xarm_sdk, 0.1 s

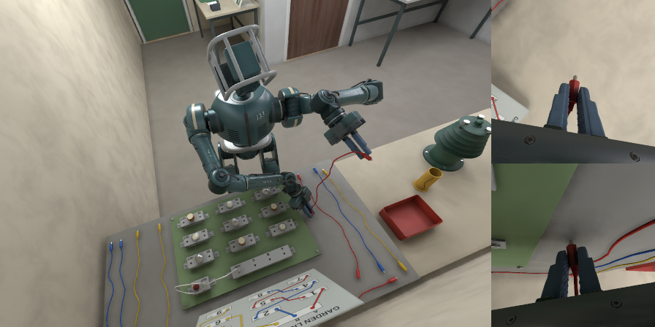R 453 221 29, 58 43 -69, -69 72 -13, 13. L 461 316 460, 86 37 -34, 7 57 82, 12. Base. Camera 825 -59 1005, -60 2 -80, 16 98 -9
right.set_servo_cartesian([452.8, 220.6, 29.4, -169.2, 45.1, -128.6])
right.set_gripper_position(102)
left.set_servo_cartesian([461.3, 315.5, 459.7, 112.5, 27.9, 124.3])
left.set_gripper_position(92)
base.move(0.0, 0.0, 0.0)

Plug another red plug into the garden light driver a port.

right.set_servo_cartesian([452.7, 220.7, 29.3, -169.2, 45.2, -128.6])
right.set_gripper_position(2)
left.set_servo_cartesian([461.3, 315.6, 459.8, 112.5, 27.9, 124.3])
left.set_gripper_position(0)
